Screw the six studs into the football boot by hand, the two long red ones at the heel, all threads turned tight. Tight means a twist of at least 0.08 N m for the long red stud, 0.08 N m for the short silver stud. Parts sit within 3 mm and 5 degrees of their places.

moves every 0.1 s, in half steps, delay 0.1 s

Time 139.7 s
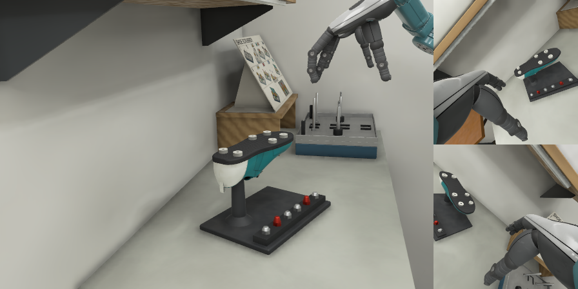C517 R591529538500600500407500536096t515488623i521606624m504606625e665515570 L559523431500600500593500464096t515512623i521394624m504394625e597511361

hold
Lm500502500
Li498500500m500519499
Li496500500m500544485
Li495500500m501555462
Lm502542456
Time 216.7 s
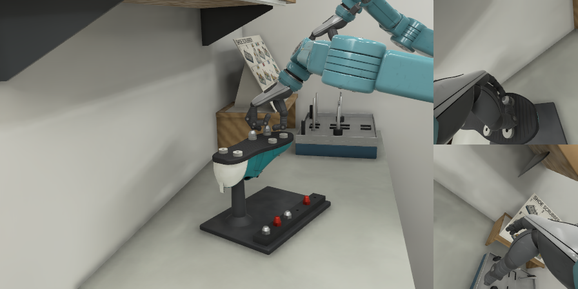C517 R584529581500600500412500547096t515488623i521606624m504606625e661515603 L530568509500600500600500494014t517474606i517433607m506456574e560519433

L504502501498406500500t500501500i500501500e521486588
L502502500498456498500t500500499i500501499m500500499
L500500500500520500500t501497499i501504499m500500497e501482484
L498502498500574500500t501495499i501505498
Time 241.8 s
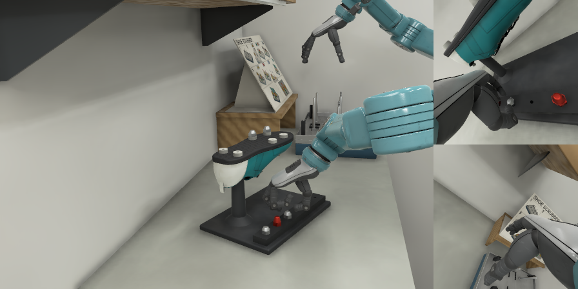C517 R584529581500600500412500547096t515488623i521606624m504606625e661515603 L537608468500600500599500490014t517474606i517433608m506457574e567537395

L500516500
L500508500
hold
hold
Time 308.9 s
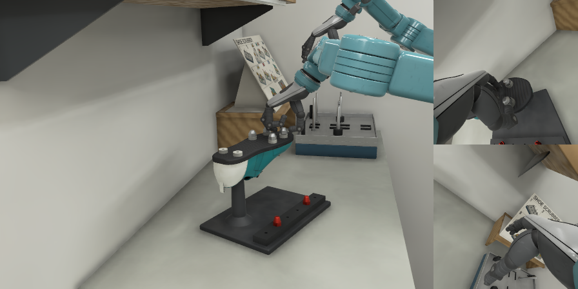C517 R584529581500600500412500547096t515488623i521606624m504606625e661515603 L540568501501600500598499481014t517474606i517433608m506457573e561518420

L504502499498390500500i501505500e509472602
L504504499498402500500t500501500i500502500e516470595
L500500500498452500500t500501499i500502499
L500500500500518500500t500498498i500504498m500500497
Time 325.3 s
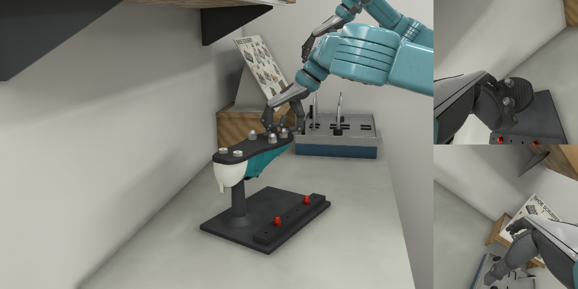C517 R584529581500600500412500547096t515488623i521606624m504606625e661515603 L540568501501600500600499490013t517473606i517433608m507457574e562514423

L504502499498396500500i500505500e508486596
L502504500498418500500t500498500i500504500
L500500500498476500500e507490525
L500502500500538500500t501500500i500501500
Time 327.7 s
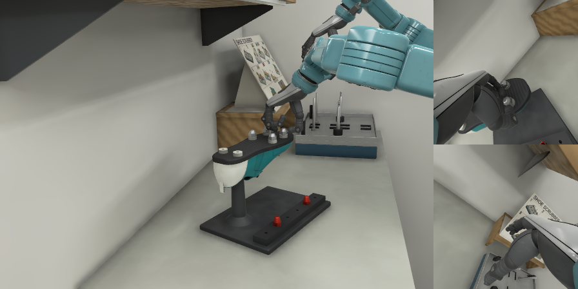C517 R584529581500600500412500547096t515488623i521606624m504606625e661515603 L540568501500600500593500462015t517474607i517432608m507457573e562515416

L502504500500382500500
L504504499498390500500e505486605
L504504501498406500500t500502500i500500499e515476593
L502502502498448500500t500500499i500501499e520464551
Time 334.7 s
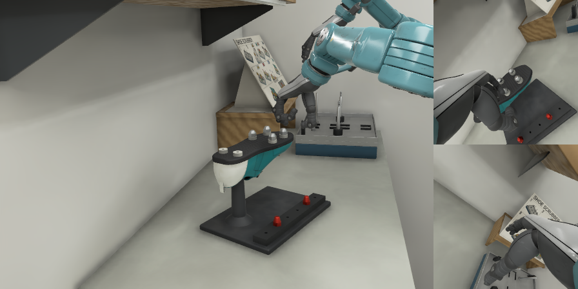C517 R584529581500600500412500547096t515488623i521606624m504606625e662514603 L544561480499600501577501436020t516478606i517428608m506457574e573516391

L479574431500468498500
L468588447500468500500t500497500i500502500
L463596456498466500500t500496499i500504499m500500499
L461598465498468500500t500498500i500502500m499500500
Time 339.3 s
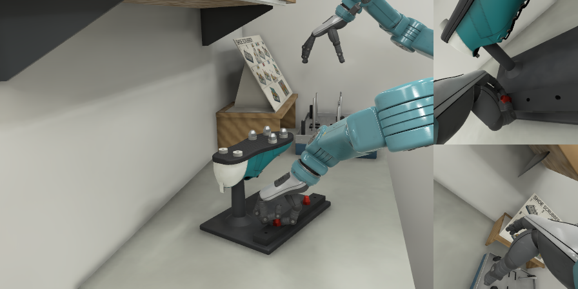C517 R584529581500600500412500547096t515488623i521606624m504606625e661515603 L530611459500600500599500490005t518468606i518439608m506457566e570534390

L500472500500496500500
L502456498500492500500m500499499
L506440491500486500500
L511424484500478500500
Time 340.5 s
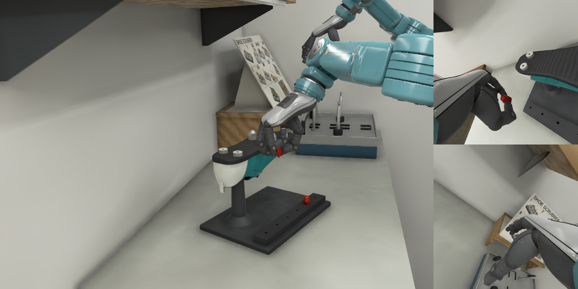C517 R584529581500600500412500547096t515488623i521606624m504606625e661515603 L530565454500600500591500542005t518468606i518439608m506456563e571517393

L410490564500458500500
L409502566498460502500
L419510558498464502500
L434512547500468502500
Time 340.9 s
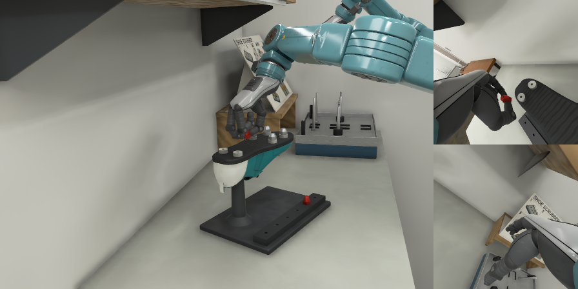C517 R584529581500600500412500547096t515488623i521606624m504606625e661515603 L513560466501600500574499567005t518468606i518439608m506456563e563512417

L453510529500474502500
L471506518500480502500
L485504507
L494502503500496502500
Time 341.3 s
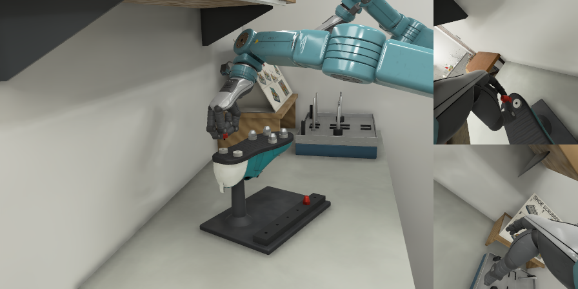C517 R584529581500600500412500547096t515488623i521606624m504606625e661515603 L502562473501600500559499581005t518468606i518439608m506456563e561515435

hold
hold
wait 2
L500500498
Lt499497498i501507496m500499499
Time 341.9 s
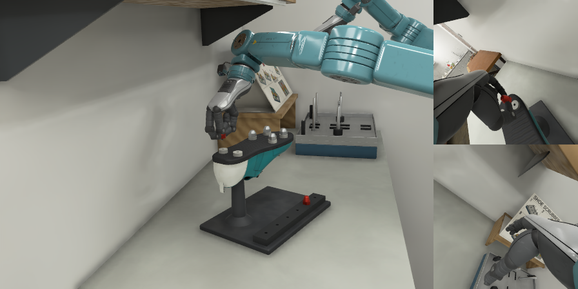C517 R584529581500600500412500547096t515488623i521606624m504606625e661515603 L502562474500600500558500582005t518468606i518439608m506456563e561516436

hold
hold
L500506500
L500514500
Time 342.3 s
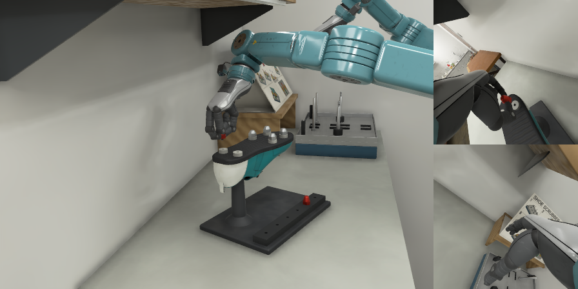C517 R584529581500600500412500547096t515488623i521606624m504606625e661515603 L502562474500600500558500582006t518468606i518439608m506455562e561516436

L502522500
L502524500
L502522500
L500520500
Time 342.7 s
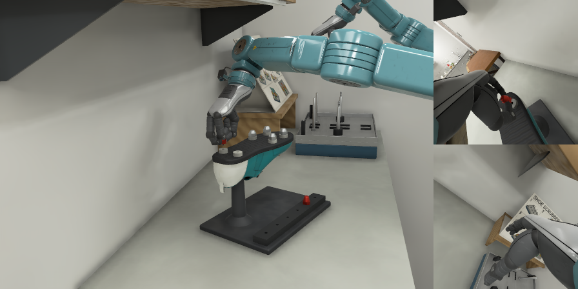C517 R584529581500600500412500547096t515488623i521606624m504606625e661515603 L502566474500600500558500582006t518468606i518439608m506455562e560517436

L500514500
L500508500
L498504500
hold
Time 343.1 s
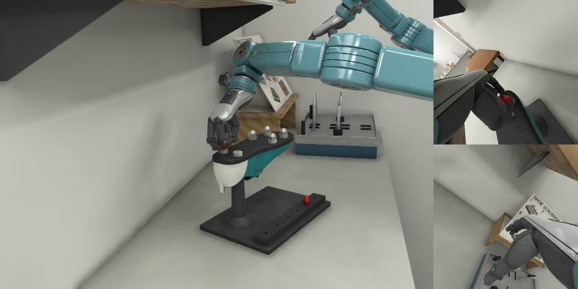C517 R584529581500600500412500547096t515488623i521606624m504606625e661515603 L502568474500600500558500582006t518468606i518439607m506455562e560519435

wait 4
L498502500500532500500
L496502501500564500500
L496502499500592500500
L496502501500608500500e513500398
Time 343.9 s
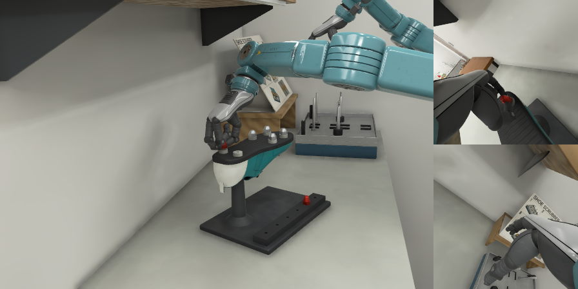C517 R584529581500600500412500547096t515488623i521606624m504606625e661515603 L502568473500600500574500568006t517468606i518439607m506455562e560518429

L496502501500616500500
L496502501502618498500
L496502503502612498500
L498502502500606500500e513520451
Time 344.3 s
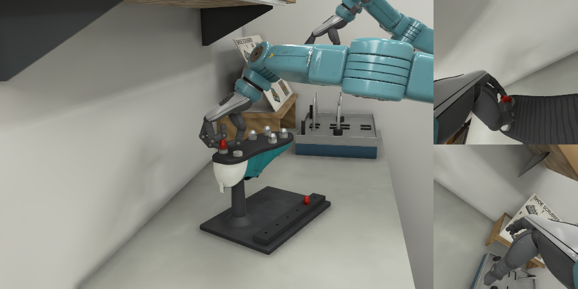C517 R584529581500600500412500547096t515488623i521606624m504606625e661515603 L501568473500600500600500495006t518468606i518439607m506455562e563520409

L498502502500600500500
L498502502500596500500
L498502502500592500500t500498499i501505498
L501502504500586500500t500499500i500501500
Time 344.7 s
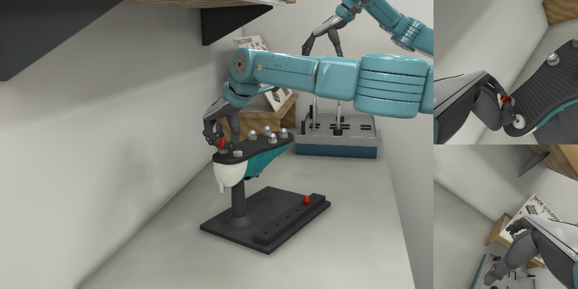C517 R584529581500600500412500547096t515488623i521606624m504606625e662514603 L501568474500600500571500430006t518468606i518439607m506455562e564525402

L501502504500564500500t500501500i500499500
L500502502500506500500t500502500i500498500
L500502500498450500500t500503501i500497500
L502500498498418500500t499503501e518468466
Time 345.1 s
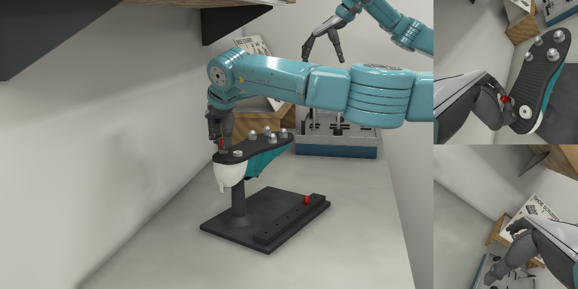C517 R584529581500600500412500547096t515488623i521606624m504606625e662514603 L501569474501600500540500408007t518469606i518438608m506455562e562528406

L502498498500410500500t499505500i499495500m500501503
L502498498500404502500m500502507
L502500498500400500500t500502499m500502507
L502500500500396500500m500501507
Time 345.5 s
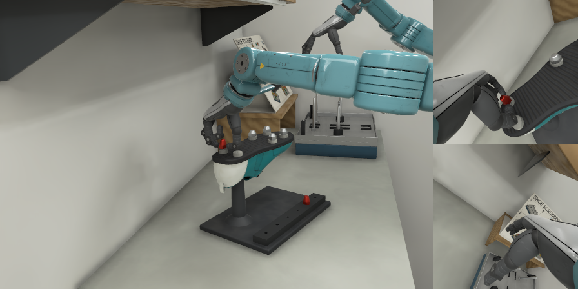C517 R584529581500600500412500547096t515488623i521606624m504606625e661515603 L501569474501600499586499448014t517474607i517433608m506456565e565522403

L502500502500390500500m500500505e486472566
L502500502500384502500t501495500i501505500m500500504
L502498500500382502500t500495500
L502500502500388500500i500505500e486496608
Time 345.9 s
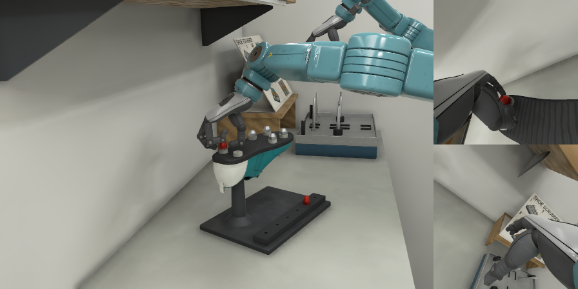C517 R584529581500600500412500547096t515488623i521606624m504606625e661515603 L501569474500600500597500523013t517474606i517433608m506457573e562517415

L502500502500404498500t500501500i500501500
L502502502498444498500t500500499i500501499
L500502500498508500500t500498498i500503498m500500497
L500502498500562500500t500495498i501506498e505492438
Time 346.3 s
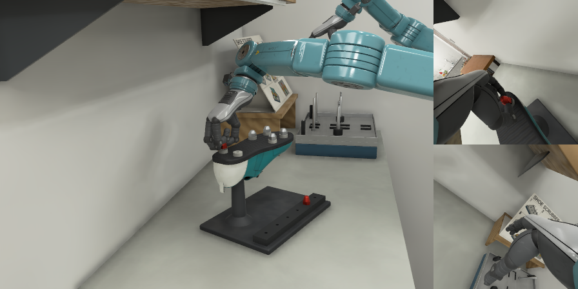C517 R584529581500600500412500547096t515488623i521606624m504606625e661515603 L502569474500600500564500577009t517471606i518437608m506457574e560518433

L498500498502596500500m500500497
L498500498500612498500t501495499m500500497
L498500500500618500500t501495499i501505499m500500497e518514401
L498500500500616500500i501505498m500500497
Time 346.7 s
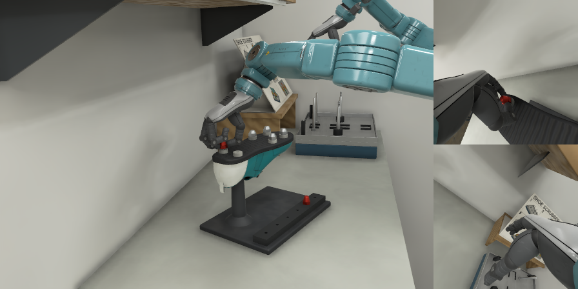C517 R584529581500600500412500547096t515488623i521606624m504606625e662514603 L501569474500600500596500528006t518469606i518440607m506457570e562518417

L498502500502610500500t500495498m500500497
L496502501502604500500m500500497
L496502501502600500500
L496502501500596500500m500499498
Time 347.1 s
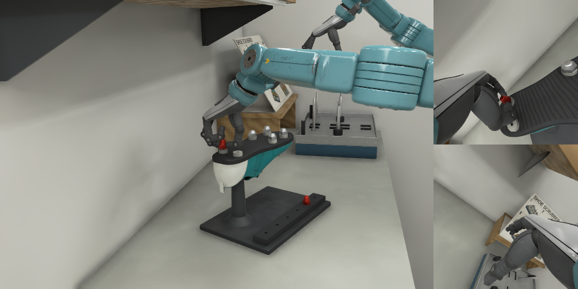C517 R584529581500600500412500547096t515488623i521606624m504606625e662515603 L501569474500600499588499452005t517468606i518439608m506457566e565522403

L496502503502596500500t500498499i500503499m500500499
L498502502502596500500t500501500i500500501m500500501e478520547
L498502502502548500500i500499500
L498502500500474500500t500502500i500498500
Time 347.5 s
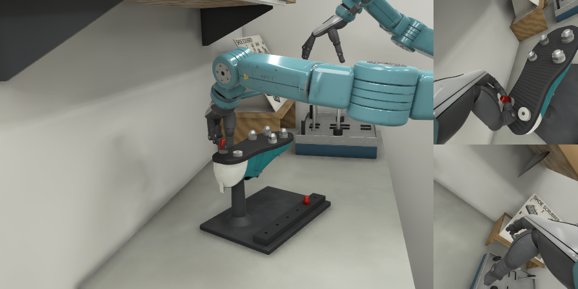C517 R584529581500600500412500547096t515488623i521606624m504606625e662515603 L501569474500600499537499407005t518468606i518439608m506457565e562528407

L500500498500422500500t500503500i500497499
L502500498500408500500t499504501i499496500
L502500500500406500500t499504500i499495500m500500504e510468488
L502500500500402500500m500500506
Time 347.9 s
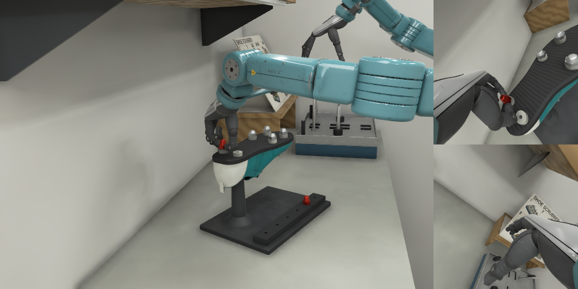C517 R584529581500600500412500547096t515488623i521606624m504606625e661515603 L501569474500600499568499427010t518472606i518436608m506457566e564525403

L502498500502398502500m500500506
L502498500500392502500m500500505e488470555
L500500500500386500500t500498500i500502500
L500498500500384500500t501495500i501505500e484474597
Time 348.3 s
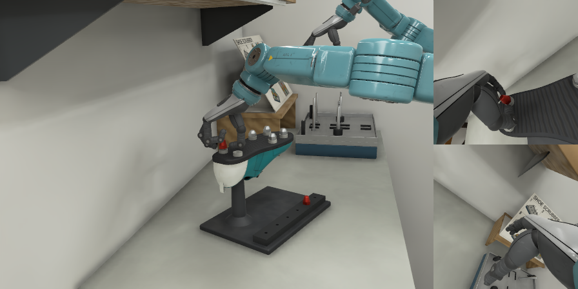C517 R584529581500600500412500547096t515488623i521606624m504606625e661515603 L501569473501600500600499490015t517474606i517432608m506457572e564519408

L502500500500384500500
L504498501500394500500i501505500
L503502504500412500500t500501499i500501499
L500502502498468500500t500499499i500502499m500499499
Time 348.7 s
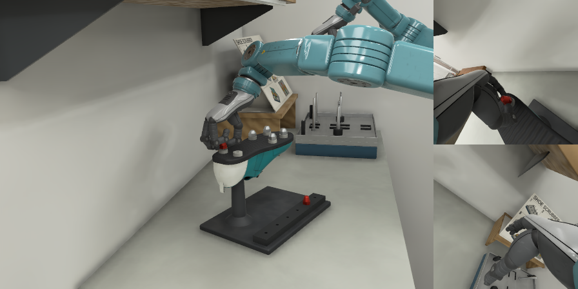C517 R584529581500600500412500547096t515488623i521606624m504606625e661515603 L502568473500600500576500565009t517471607i518437608m506457574e561516428

L500502500498532500500t500496498i500505498m500500497
L500500498500582498500t501495498i501505498m500500497e507488419
L498500498502606498500i501504499m500500497
L498500498502614500500t500495499i501504499m500500497
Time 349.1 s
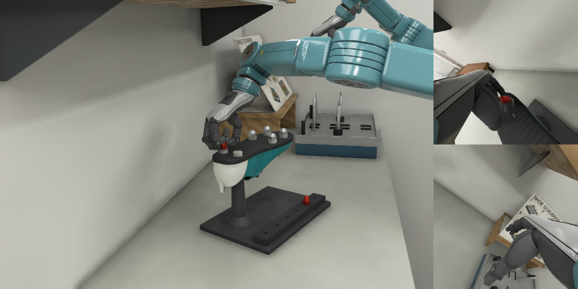C517 R584529581500600500412500547096t515488623i521606624m504606625e661515603 L501569474500600500582500557006t518470606i518439607m506457571e561516426

L496500501502616500500m500500497e518520403
L496502501500614500500m500500497
L496502501500608500500t500495498i500506498m500500497
L496502501502602500500
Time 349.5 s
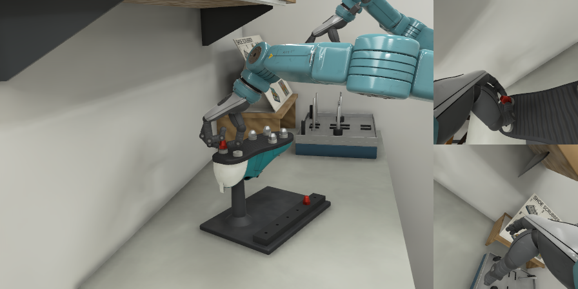C517 R584529581500600500412500547096t515488623i521606624m504606625e662514603 L501569474500600499598499479006t518469606i518439608m506457568e564519407

L496502501502596500500i501506497m500500497
L496502501502594500500t501496498i501505498
L498502500502596500500t500499499i500502499m500500501e485522529
L498502502502586500500t500501500i500499500
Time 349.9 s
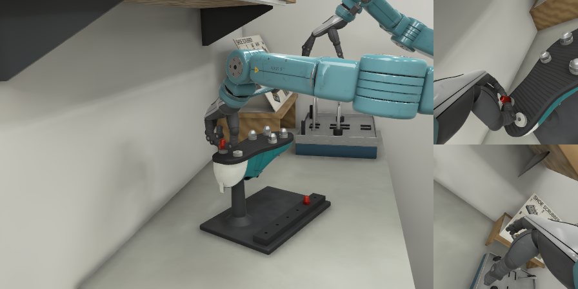C517 R584529581500600500412500547096t515488623i521606624m504606625e662515603 L501569474500600499562499421005t518469607i518439608m506456564e564525403

L498502500502522500500t499502500i500499500
L498502498500450500500t499503500i500498500
L502500498500412500500t499503501i499497500
L502498500500406500500t499504500i499494500m500500501e514468477
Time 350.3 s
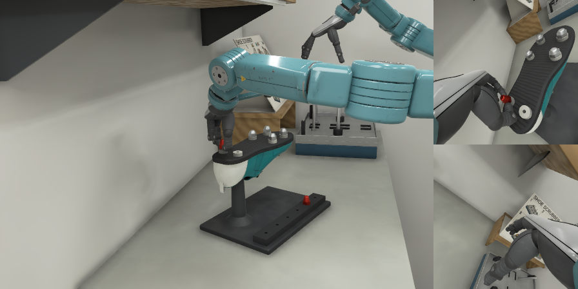C517 R584529581500600500412500547096t515488623i521606624m504606625e661515603 L500569474500600499547499412008t517470606i518438608m506457566e563526405

L502498500502404500500t500503500m500500504
L500500500502400500500m500500506
L502500500500396500500m500500506e494464542
L502498500500390500500
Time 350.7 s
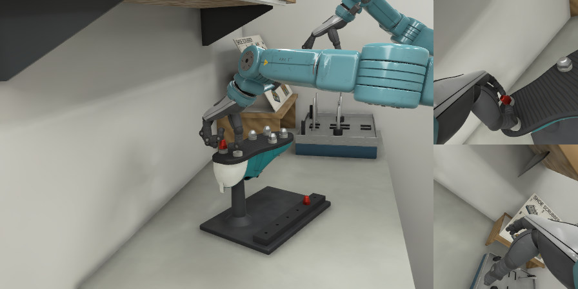C517 R584529581500600500412500547096t515488623i521606624m504606625e661515603 L501569474501600500592499461015t517474607i517432608m506457570e565520404

L500498500500386502500t501496500i501504500m500500502
L500500500500382500500t501495500i501505500e483484603
L502502502498386500500t500495500i500505500
L505500503498400500500t499501500i500505500
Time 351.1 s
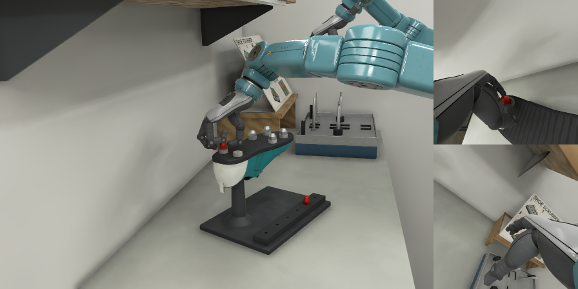C517 R584529581500600500412500547096t515488623i521606624m504606625e661515603 L501569473500600501592500539011t518472607i518435608m506457574e562515420

L502502502500422500500t500500499i500501499
L502502500500458498500t501498498i501502498m500500497
L502502502500486498500t501493497i501505497
Lt501494498m500500497
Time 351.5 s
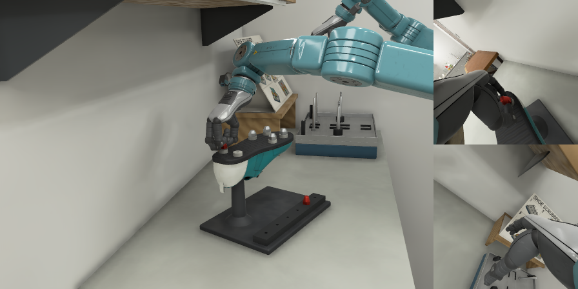C517 R584529581500600500412500547096t515488623i521606624m504606625e661515603 L502569474500600500558500581009t517471606i518438607m506457573e561516436

L500500500m500500497
L500500500500502500500i501505499m500500497
L498500498500530500500t501495499m500500497e504486469
L498500498500572500500t500496498m500500497
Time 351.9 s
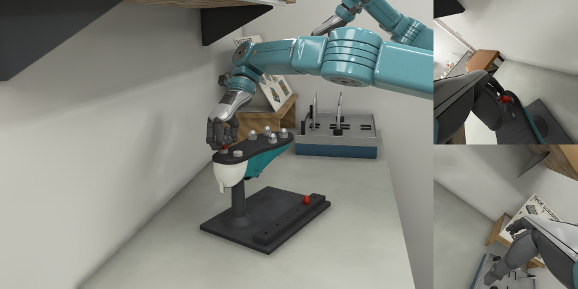C517 R584529581500600500412500547096t515488623i521606624m504606625e661515603 L502569474500600500558500582006t518469606i518439607m507457569e561517436

L495500497500602500500
L496502499500614500500m500500497
L496502499500618500500e515514397
L496502501502618500500
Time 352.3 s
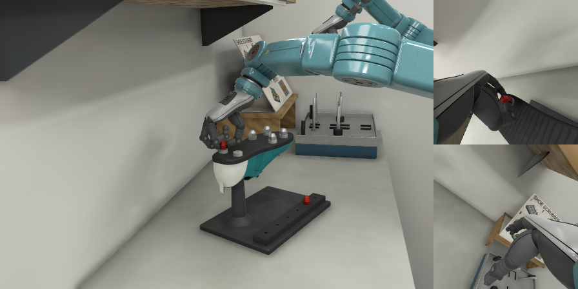C517 R584529581500600500412500547096t515488623i521606624m504606625e661515603 L501568474500600500595500532006t517469606i518439608m507457566e562515418

L496502501502612500500m500499498
L496502501500606500500
L496500501500600500500
L496500501502596500500e495524497
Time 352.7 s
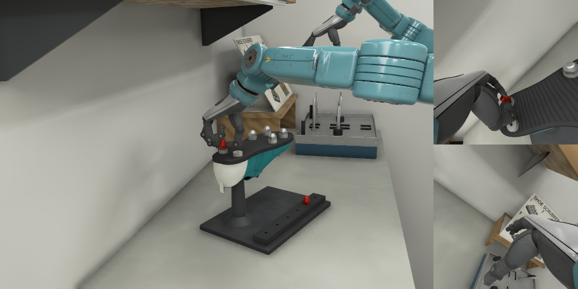C517 R584529581500600500412500547096t515488623i521606624m504606625e661515603 L501569474500600499589499455006t517468606i518439608m507456563e565521403

L496500503502594500500t500497498m500499500e489534516
L496500503500598502500t500499499i500502499e476552543
L496500503500604500500t499500500i500499500m500501500
L498502502502556500500t499501500m500501500
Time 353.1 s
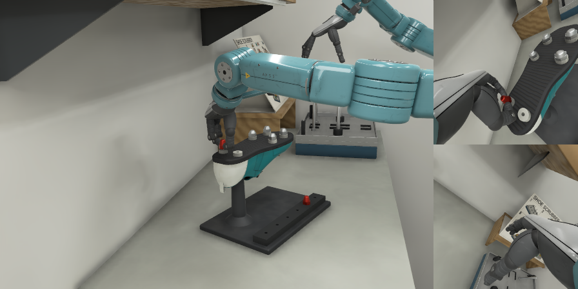C517 R584529581500600500412500547096t515488623i521606624m504606625e661515603 L501568474500600499540499409006t518468607i518439608m507455563e562528406

L500500502502476500500t499503500i500498500
L504500497500420500500t500503501i500497500
L504500497500404500500t499505500i499495500m500500501
L502500500502402500500t500503500i499495500m500501505
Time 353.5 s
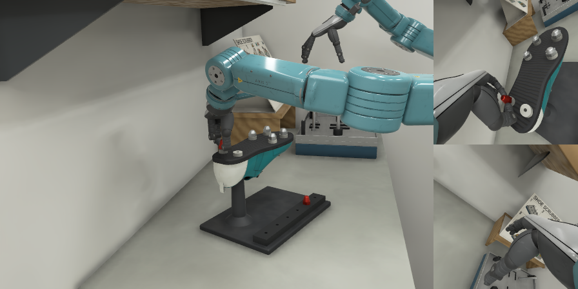C517 R584529581500600500412500547096t515488623i521606624m504606625e661515603 L500569474500600499542499409009t517471607i518437608m507456563e562530406

L500500500502400500500m500501507
L502500498502398500500m500500508
L502500500500394500500m500500506
L500500500500388500500t500499500i500501500m500499505
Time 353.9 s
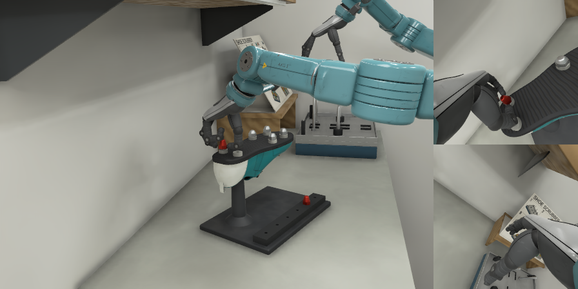C517 R584529581500600500412500547096t515488623i521606624m504606625e661515603 L501569474501600500591499458014t517474607i517432608m507457570e564526403

L500498502500382500500t500495500i500505500
L502500500500382500500e480480599
L502500500498384500500i500505500
L502500500498388500500t500502500i500501500
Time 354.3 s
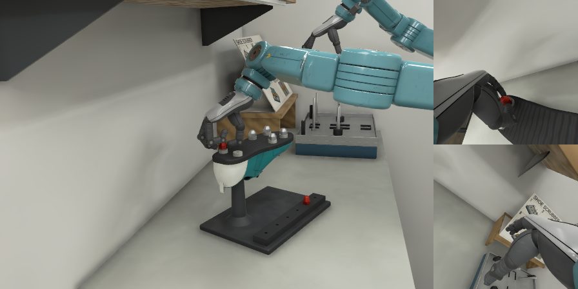C517 R584529581500600500412500547096t515488623i521606624m504606625e661515603 L501569474501600501593499537010t517471607i517435608m507456574e560522418

L502502502498436500500t500500499i500502499m500500499
L502502502500510500500t501497498i501503498m500500497
L500500498500570500500t501494498i501505498
L498500498500600498500i501505498m500500497e511498404
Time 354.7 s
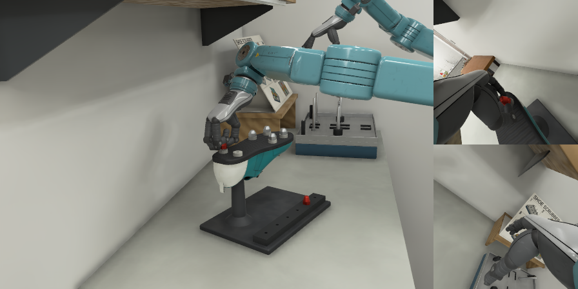C517 R584530581500600500412500547096t515488623i521606624m504606625e661515603 L501569474500600500570500571008t517470606i518438607m507456573e559522430

L496500499500612498500m500500497
L498500498500618500500t500496498m500500497
L498500500502616500500m500500497
L496502501502612500500t500495498i501505499m500500497e518516442
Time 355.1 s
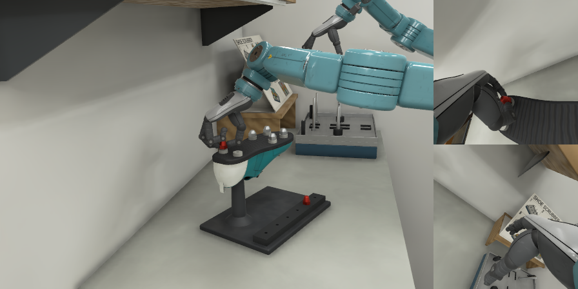C517 R584529581500600500412500547096t515488623i521606624m504606625e661515603 L501569474500600499600500503006t518469606i518440607m507456569e562524410

L496500501502606500500m500500497
L496500501502602500500i501506498m500500497
L496502501502600500500t500496498i501504498
L496502503500598500500t500499499i500501499m500500501
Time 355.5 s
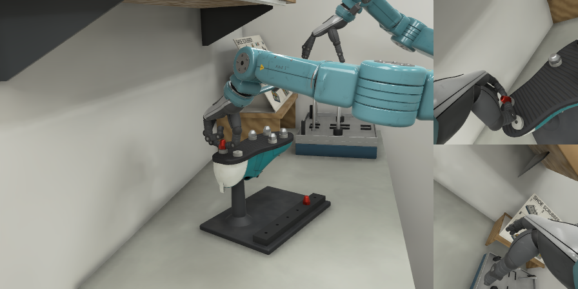C517 R584529581500600500412500547096t515488623i521606624m504606625e662514603 L501568474500600499574499433005t518468606i519439608m507456566e564528402

L498502502502584500500t500501500i500499500
L498502500502520500500t500502500i500499500
L498502498500450500500t500503501i500498500
L502498498500412500500t499503500i499497500e519476458
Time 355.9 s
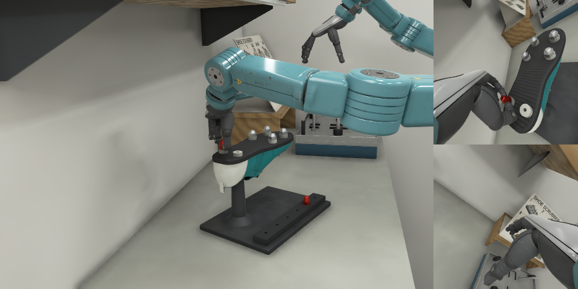C517 R584529581500600500412500547096t515488623i521606624m504606625e662514603 L500569474500600500534500406007t519469606i519438608m507456567e562531408

L504498499500404500500t499505501i499494500m500500502
L502500500502400500500t499503500m500500504
L500500500502396500500m500500505
L500500500500392500500m500500505e488476543
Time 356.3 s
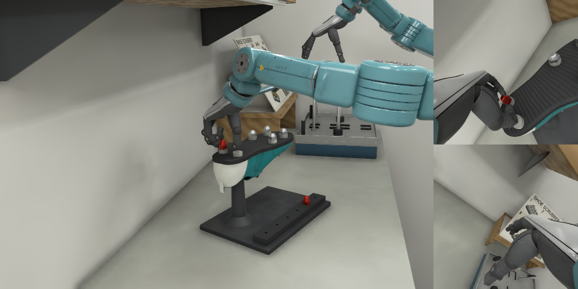C517 R584529581500600500412500547096t515488623i521606624m504606625e662514603 L501569474501600499584499447014t518474607i518433608m507456568e564526402

L502500500500386500500
L502498500500382502500t500494499i500505500m500500503e480476587
L502498502500382500500
L502498502498388500500t500495500i500505500
